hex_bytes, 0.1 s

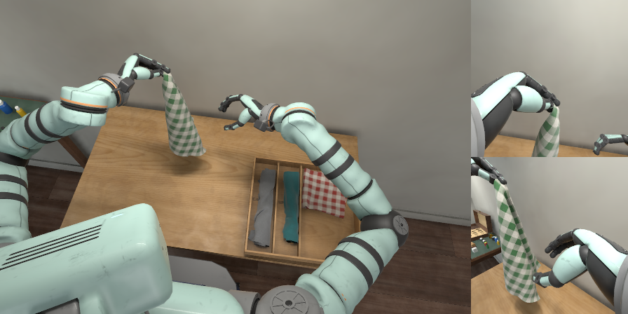R -3 640 452, -75 66 -7, -22 -14 97, 41, tips 13 13 104, 18 66 105, 3 67 105. L -140 517 485, 79 52 32, 30 14 -95, 0, tips 11 -44 103, 18 -41 105, 1 -42 106. Base. Camera 985, 3 88 47, 100 -3 0

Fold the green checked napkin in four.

7A07C67D37B083F87C78F800800800800800800800800800800800800800800800FFF800800800800800800800800800800800800
